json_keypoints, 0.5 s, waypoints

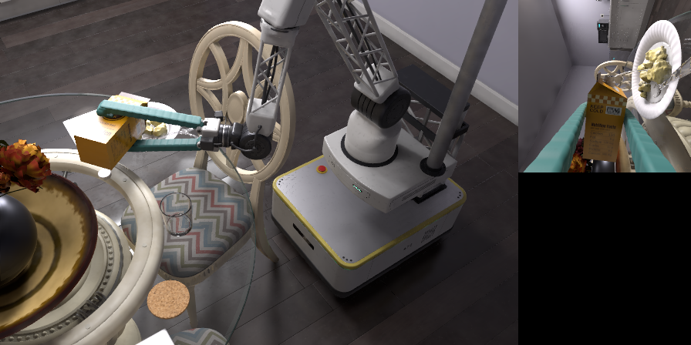R 900 -216 892, 79 -61 2, 6 4 -100, 96. Camera 1134 888 1853, -38 -56 -74, -84 55 1
{"arm": {"points": [804.6, -142.8, 889.4, 896.3, -218.4, 949.9, 902.7, -213.9, 833.7]}}

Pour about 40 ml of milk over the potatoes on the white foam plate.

{"arm": {"points": [804.7, -142.1, 890.3, 897.2, -217.3, 941.9, 902.0, -213.6, 842.3]}}
